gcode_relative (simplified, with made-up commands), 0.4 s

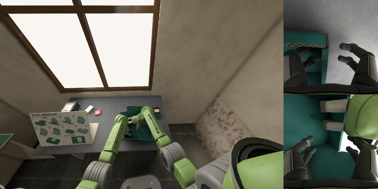R 527 23 81, 12 52 -85, 10 84 53, 89, tips 18 -53 147, 18 52 146, -18 53 146, -18 -52 147. L 470 94 16, 0 5 -100, 14 99 5, 39, tips 18 28 130, 18 -28 131, -18 -28 130, -18 27 131. Base. Camera 114 -11 865, 70 -10 -71, -14 -99 0

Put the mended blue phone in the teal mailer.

T1 G91 G1 X-43.3 Y-72.2 Z41.8 A-9.6 B4.1 C-4.4 S89.7
T2 G91 G1 X2.1 Y-10.3 Z48.9 A-3.3 B0.2 C-4.4 S39.2
M100 (base) -0.1 0.2 0.0
